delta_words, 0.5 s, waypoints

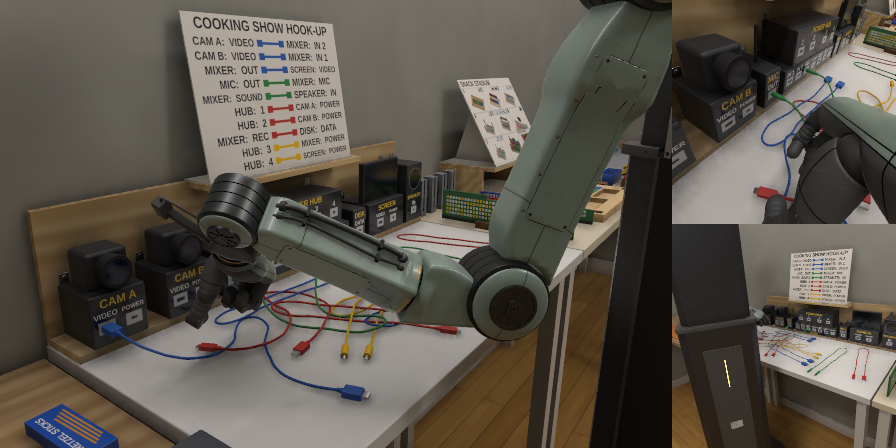R -188 360 773, -43 89 13, 37 4 93, 31, tips 21 21 132, 21 90 133, 8 52 90, -13 49 80. Base. Camera 426, 0 27 96, 100 1 0

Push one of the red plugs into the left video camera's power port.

R down 6 away 1 cw 2 tipright 1 close 18t501512497i501487497m500500499r500500500 B500500500
